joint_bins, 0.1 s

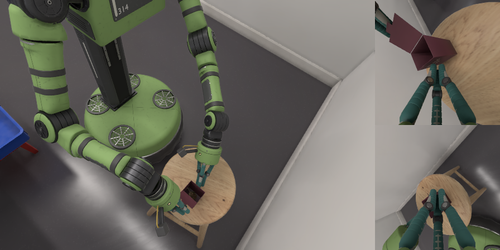R joints 15 29 -11 93 34 -65 -155, 571 -279 570, 58 16 -80, -15 -94 -30, 6. L joints 42 -8 -56 44 54 -37 104, 558 -167 516, 32 -63 -71, -88 8 -47, 6. Torso joints 512. Camera 590 -385 1270, -25 43 -87, 77 63 9

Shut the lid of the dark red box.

127 128 128 132 126 125 131 20 128 128 128 128 128 128 128 20 128
